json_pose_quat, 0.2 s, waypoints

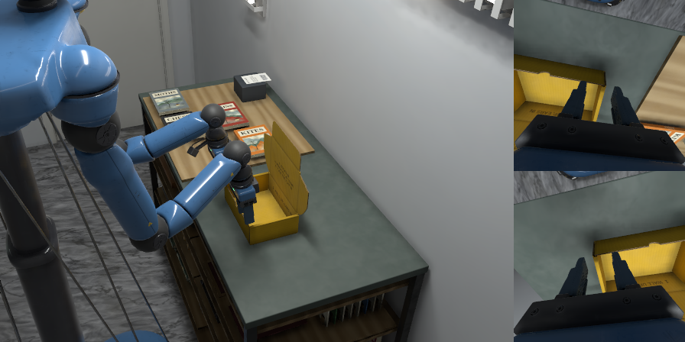R 466 -46 118, 11 0 -99, 0 100 0, 43. L 467 169 117, 11 0 -99, 0 100 0, 43. Base. Camera 30 -1215 1189, 30 75 -59, 93 -37 1
{"right": {"position": [0.466, -0.046, 0.118], "rotation": [0.056, 0.002, 0.998, 0.000], "gripper": 0.043}, "left": {"position": [0.467, 0.169, 0.117], "rotation": [0.053, 0.000, 0.999, -0.002], "gripper": 0.043}, "base": [0.000, 0.000, 0.000]}

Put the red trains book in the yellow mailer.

{"right": {"position": [0.467, -0.046, 0.114], "rotation": [0.051, 0.002, 0.999, -0.001]}, "left": {"position": [0.468, 0.169, 0.114], "rotation": [0.049, 0.000, 0.999, -0.001]}}
